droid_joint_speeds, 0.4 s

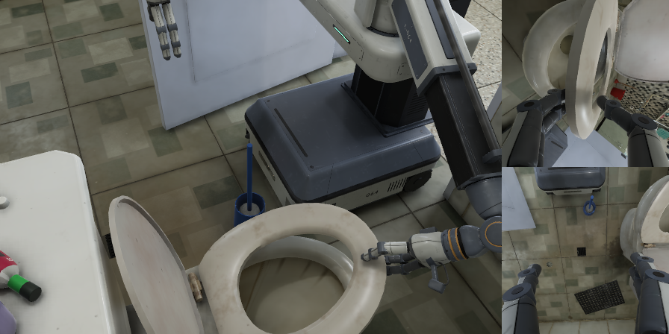R joints -25 105 200 0 -105 -65, 592 86 793, 0 0 -100, 0 100 0, 126, tips 0 -75 146, 12 74 147, -12 74 147. L joints 78 71 191 47 -93 73, 334 629 520, 65 -43 -62, 62 -17 77, 32, tips 0 25 145, 12 -24 147, -12 -24 147. Torso joints 366. Camera 758 972 1377, -25 -60 -76, -92 39 0

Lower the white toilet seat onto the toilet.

[0.00, 0.00, 0.000, 0.00, 0.00, 0.00, 0.00, 0.000, 0.000, 0.000, 0.000, 0.000, 0.000, 0.000, 0.000, 0.000, 0.10, -0.31, 0.079, 0.07, 0.12, -0.54, 0.76, 0.000, 0.000, 0.000, 0.000, 0.000, 0.000, 0.000, 0.000, 0.000, 0.000]
